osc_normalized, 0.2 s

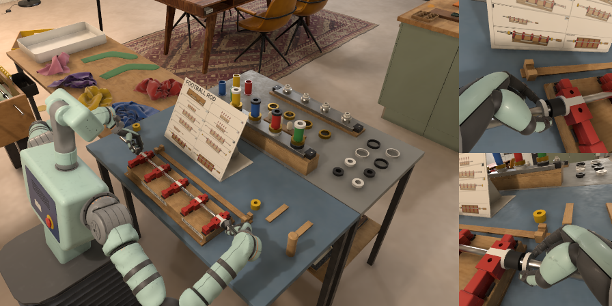R 415 -387 41, -11 79 -61, 98 0 -18, 15, tips 12 19 104, 13 56 105, 5 38 53. L 414 210 42, -26 -78 -57, -91 -1 42, 15, tips 14 -19 104, 13 -56 105, 5 -38 53. Base. Camera -176 -1000 1089, 53 56 -64, 73 -69 0

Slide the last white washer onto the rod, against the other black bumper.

[0.000, 0.042, 0.001, 0.000, 0.000, 0.000, 1.00, 0.000, 0.000, 0.000, 0.000, 0.000, 0.000, 0.000, 0.000, 0.000, 0.001, -0.050, -0.003, 0.000, 0.000, 0.000, 1.00, 0.000, 0.000, 0.000, 0.000, 0.000, 0.000, 0.000, 0.000, 0.000, 0.000, 0.000, 0.000]
